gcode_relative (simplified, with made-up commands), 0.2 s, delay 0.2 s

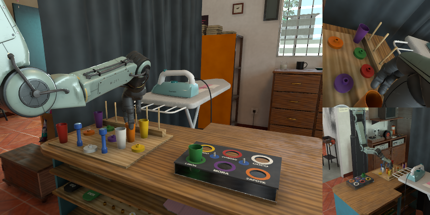R 508 329 88, 0 0 -100, 22 98 0, 48, tips 20 23 149, 31 89 150, 8 89 150, -13 48 79. Base. Camera 251 -484 349, 42 87 -23, 90 -44 -1

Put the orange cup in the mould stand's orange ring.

G91 G1 X0.4 Y0.3 Z-0.9 A0.0 B0.0 C0.0 S35.0
M100 (thumb) 0.1 2.2 0.0
M100 (index) 0.0 -2.4 0.0
M100 (middle) 0.0 -3.2 0.0
